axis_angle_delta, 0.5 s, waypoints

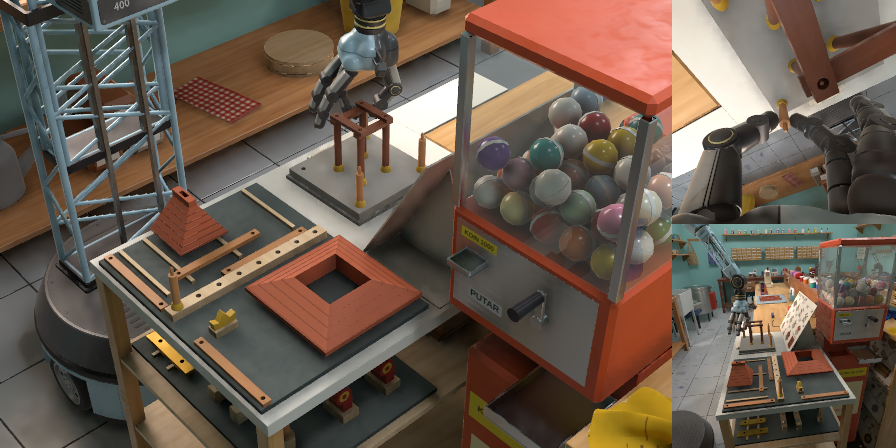R 583 210 941, -4 -5 -100, -53 -85 6, 13, tips 0 -19 175, 30 95 176, 0 17 178, -30 95 176. Camera 1872 -1013 2041, -59 52 -62, 68 74 -2

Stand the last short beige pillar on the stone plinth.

position: 0.0 0.0 0.2; gripper: 2.4; thumb: 0.0 -0.6 0.0; index: 0.0 2.0 -1.2; middle: 0.0 0.6 0.0; ring: 0.0 2.4 -1.4
